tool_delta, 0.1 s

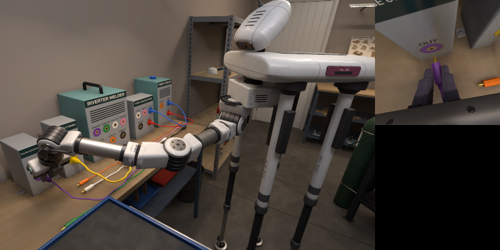R -487 468 591, -48 83 30, 52 -1 86, 14. Base. Camera 558, 1 39 92, 100 -3 0

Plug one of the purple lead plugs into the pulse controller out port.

R509498505500500500486
